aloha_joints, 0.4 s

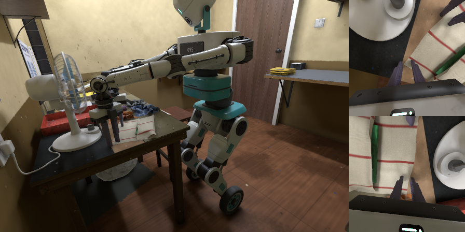R joints 74 22 -79 70 74 -90 -20, 552 -131 763, 0 0 -100, 92 -39 0, 25. L joints 83 -15 -115 8 113 -80 -41, 621 41 763, 0 0 -100, -90 -43 0, 30. Torso joints 281. Base. Camera 714 744 1134, -47 -79 -38, -84 53 -6
[1.455, -0.268, -2.009, 0.142, 1.964, -1.404, -0.720, 0.23, 1.292, 0.381, -1.377, 1.228, 1.300, -1.565, -0.351, 0.20, 0.281, 0.000, 0.000, 0.000]

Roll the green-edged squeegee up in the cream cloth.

[1.446, -0.273, -2.009, 0.132, 1.962, -1.400, -0.724, 0.18, 1.288, 0.380, -1.378, 1.225, 1.299, -1.560, -0.353, 0.16, 0.281, 0.000, 0.000, 0.000]
